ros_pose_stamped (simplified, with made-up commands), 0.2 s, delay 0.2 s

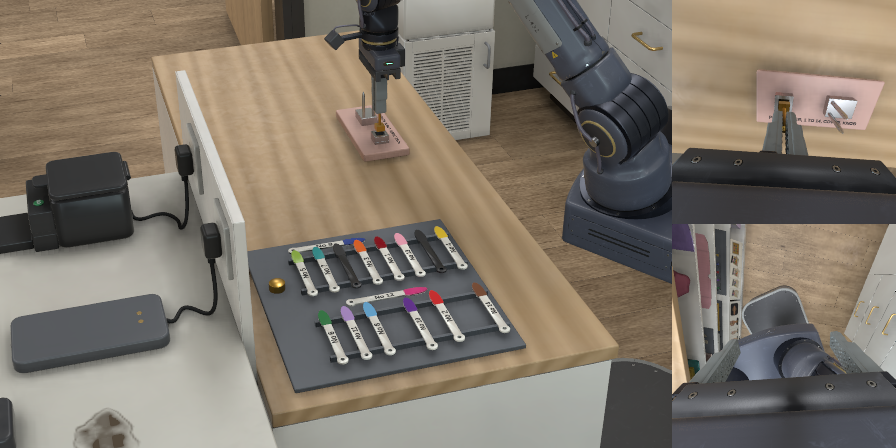R 251 -170 281, 0 0 -100, -31 -95 0, 110. L 538 223 92, 0 0 -100, 84 -55 0, 4. Base. Camera -666 1672 1000, 57 -63 -53, -75 -66 -2
right_pose: {position: {x: 0.2512, y: -0.1695, z: 0.2811}, orientation: {x: -0.988, y: 0.155, z: 0.002, w: 0.002}}
right_gripper: {position: 0.1100}
left_pose: {position: {x: 0.5377, y: 0.2234, z: 0.0920}, orientation: {x: -0.880, y: -0.475, z: 0.001, w: 0.001}}
left_gripper: {position: 0.0038}
base: {forward: 0.0000, left: 0.0000, turn_left: 0.000}

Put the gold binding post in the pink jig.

right_pose: {position: {x: 0.2512, y: -0.1694, z: 0.2811}, orientation: {x: -0.988, y: 0.155, z: 0.002, w: 0.001}}
left_pose: {position: {x: 0.5371, y: 0.2242, z: 0.0860}, orientation: {x: -0.878, y: -0.479, z: 0.001, w: 0.001}}
left_gripper: {position: 0.0000}
